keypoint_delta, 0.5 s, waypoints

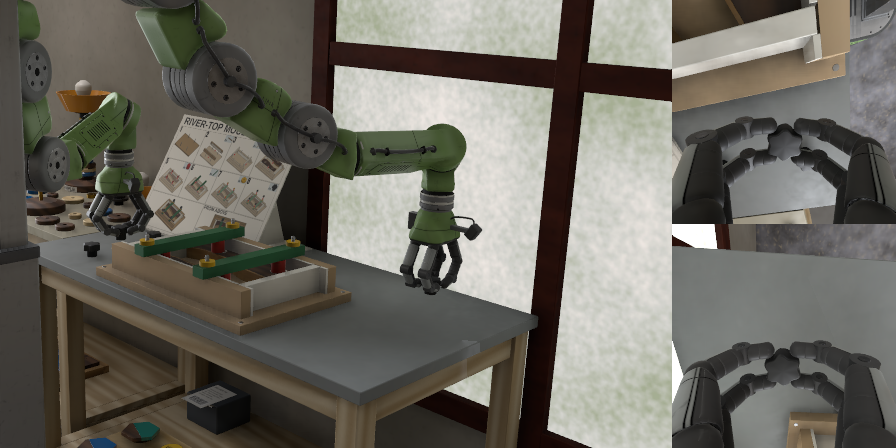R 190 491 1512, 0 100 0, -62 0 -78, 14, tips 19 -16 129, 18 14 129, -18 14 129, -18 -16 129. L -431 493 1802, 1 100 0, -83 1 -55, 16, tips 19 17 129, 18 -15 129, -18 -15 129, -18 15 130. Base. Camera 1333, 1 24 97, 100 -4 0

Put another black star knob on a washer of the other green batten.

R487482502492500489512500509t500505498i500488494m500490495r500515491 L511476501512499508486500492t500498499i500507497m500508497r500489494 B500500500
